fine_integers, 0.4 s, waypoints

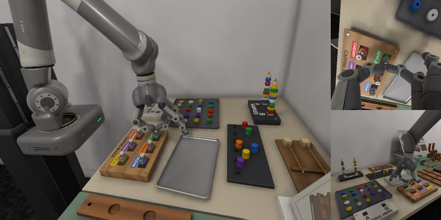R 444 0 60, 3 0 -100, 98 21 3, 0, tips 0 -14 157, 30 100 173, 0 10 160, -30 100 174. Base. Camera 606 -521 391, -20 88 -43, 98 17 -11
44409,34,5976,19668,24216,345,39,0,-1395,15726,3034,10003,17343,0,974,15976,-3034,10013,17409,0,0,0

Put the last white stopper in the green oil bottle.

44414,34,5937,19670,24215,346,1062,0,-1930,15701,3034,10358,17139,0,1610,15956,-3034,10357,17213,-6,0,-4
